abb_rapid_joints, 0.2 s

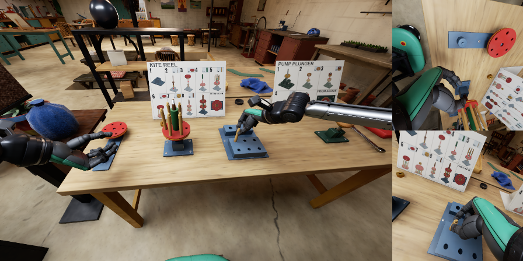R joints 122 70 -122 114 68 -40 66, 550 -226 882, 2 32 -95, 100 -7 0, 0, tips 15 35 124, 17 57 126, 6 44 68, -10 40 60, -21 40 55. L joints 35 101 -38 130 -72 30 -25, 478 239 932, 67 -73 -13, 9 -10 99, 32, tips 15 -24 124, 24 -70 126, 6 -71 125, -10 -40 66, -22 -39 59. Torso joints 195. Base. Head -5 32. Camera 170 -8 1247, 73 -7 -68, -9 -100 2
T_ROB_R: MoveAbsJ [122.2,69.8,-122.2,114.2,68.4,-40.1,65.6], vmax, fine, tool0;
T_ROB_R: g_MoveTo 0.1;
T_ROB_R: Set_thumb [14.9,35.3,124.1];
T_ROB_R: Set_index [16.9,57.2,126.1];
T_ROB_R: Set_middle [6.1,43.6,68.5];
T_ROB_R: Set_ring [-10.0,40.3,60.1];
T_ROB_R: Set_little [-21.3,40.0,54.5];
T_ROB_L: MoveAbsJ [35.3,101.4,-37.7,130.0,-71.9,30.5,-25.2], vmax, fine, tool0;
T_ROB_L: g_MoveTo 31.6;
T_ROB_L: Set_thumb [15.5,-23.7,123.8];
T_ROB_L: Set_index [24.0,-70.0,125.6];
T_ROB_L: Set_middle [6.2,-70.6,124.9];
T_ROB_L: Set_ring [-10.0,-40.4,65.7];
T_ROB_L: Set_little [-21.7,-38.9,59.3];
Set_torso [195.2];
Set_base [0.0,0.0,0.0];
Set_head [-5.0,32.1];

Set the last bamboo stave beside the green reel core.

T_ROB_R: MoveAbsJ [122.7,69.9,-121.9,114.3,69.1,-40.7,65.1], vmax, fine, tool0;
T_ROB_R: g_MoveTo 0.0;
T_ROB_R: Set_thumb [16.7,45.6,121.2];
T_ROB_R: Set_index [18.1,46.8,122.7];
T_ROB_R: Set_middle [6.1,43.6,66.1];
T_ROB_R: Set_ring [-10.0,41.3,57.8];
T_ROB_R: Set_little [-20.9,39.8,53.1];
T_ROB_L: Set_thumb [15.7,-24.1,123.8];
T_ROB_L: Set_index [23.9,-69.8,125.6];
T_ROB_L: Set_middle [6.2,-69.8,124.8];
T_ROB_L: Set_ring [-10.0,-39.7,65.2];
T_ROB_L: Set_little [-21.5,-38.8,59.1];
Set_head [-4.8,32.0];
